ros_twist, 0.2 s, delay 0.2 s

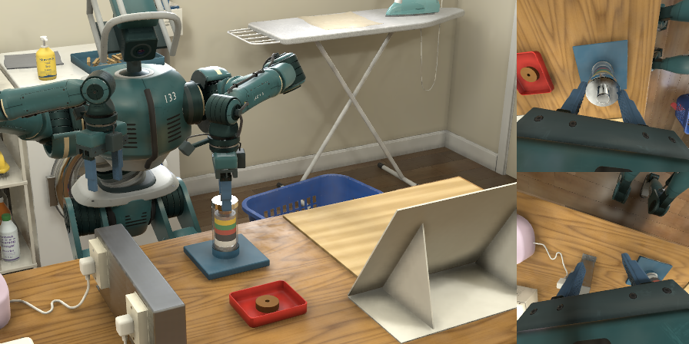R 401 -199 206, 0 -1 -100, -50 87 -1, 66. L 502 41 152, -1 1 -100, -94 33 1, 57. Base. Camera 2027 -637 902, -83 41 -38, 45 89 0

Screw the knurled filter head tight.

right_twist: {linear: {x: 0.000, y: 0.000, z: 0.000}, angular: {x: 0.00, y: 0.00, z: 0.00}}
right_gripper: {position: 0.066}
left_twist: {linear: {x: -0.002, y: -0.002, z: -0.001}, angular: {x: -0.02, y: 0.00, z: -2.08}}
left_gripper: {position: 0.047}
cmd_vel: {linear: {x: 0.000, y: 0.000}, angular: {z: 0.00}}
